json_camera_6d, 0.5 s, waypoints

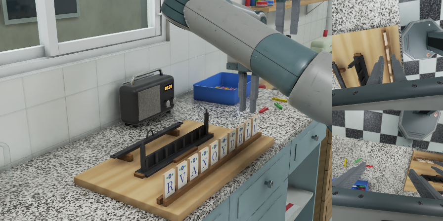R 413 -266 1438, 2 95 30, -58 26 -77, 128. L 250 -8 1288, 2 95 30, 81 16 -56, 22. Base. Camera 531, -2 -95 -30
{"right": {"position": [0.413, -0.266, 1.438], "rotation": [0.815, 0.160, -0.556, -0.579, 0.257, -0.774], "gripper": 0.128}, "left": {"position": [0.250, -0.008, 1.288], "rotation": [0.579, -0.258, 0.773, 0.815, 0.160, -0.557], "gripper": 0.022}, "base": [0.000, 0.000, 0.000]}

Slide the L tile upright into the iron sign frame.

{"right": {"position": [0.413, -0.266, 1.438], "rotation": [0.815, 0.160, -0.556, -0.579, 0.257, -0.774], "gripper": 0.128}, "left": {"position": [0.252, 0.046, 1.305], "rotation": [0.580, -0.260, 0.772, 0.815, 0.161, -0.557], "gripper": 0.022}, "base": [0.000, 0.000, -0.001]}
